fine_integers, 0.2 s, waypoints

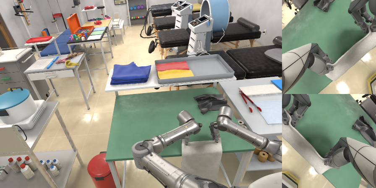R 626 -26 54, -40 -6 -91, 90 14 -40, 0, tips 17 40 135, 26 54 136, 9 55 137, -11 51 131. L 633 166 55, -39 8 -92, -90 19 40, 0, tips 17 -42 134, 26 -54 136, 6 -53 135, -11 -51 131. Base. Camera -148 423 1028, 82 0 -57, -7 -99 -10
62558,-2637,5450,-18479,-21496,4511,0,1678,4048,13530,2550,5353,13555,925,5549,13658,-1110,5126,13127,63321,16551,5488,17928,-22066,-4564,0,1720,-4229,13393,2639,-5374,13562,611,-5324,13527,-1118,-5133,13103,0,0,0

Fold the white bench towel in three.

62747,-2775,4717,-18471,-21279,4678,0,2201,8000,11510,1904,3167,12449,494,4102,12922,-1110,5111,13119,63523,16640,4886,17846,-21974,-4848,0,2156,-7743,11589,1839,-3101,12466,554,-4361,12925,-1118,-5146,13110,-6,-8,0
